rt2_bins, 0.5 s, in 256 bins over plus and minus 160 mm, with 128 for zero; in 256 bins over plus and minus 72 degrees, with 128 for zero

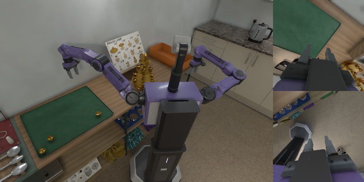R 456 -308 1029, 0 0 -100, 42 -91 0, 42. L 386 690 1058, -6 -11 -99, 83 -56 1, 52. Base. Camera -675 296 1832, 74 -8 -67, -7 -100 4

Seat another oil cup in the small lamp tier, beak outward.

0 128 128 128 128 128 128 141 73 159 100 126 129 201 114 128 128 128
